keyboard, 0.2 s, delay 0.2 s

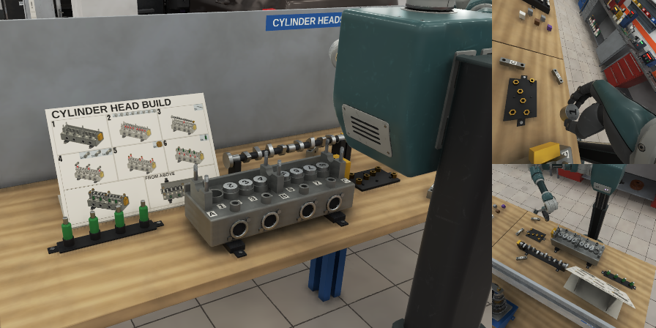R 353 429 1189, -2 100 1, 100 2 -9, 27, tips 15 25 124, 25 68 125, 6 68 125, -10 43 56, -22 42 51. Base. Camera 640, 1 42 91, 100 -3 0

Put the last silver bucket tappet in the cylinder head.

> a44 s20 q14 x15
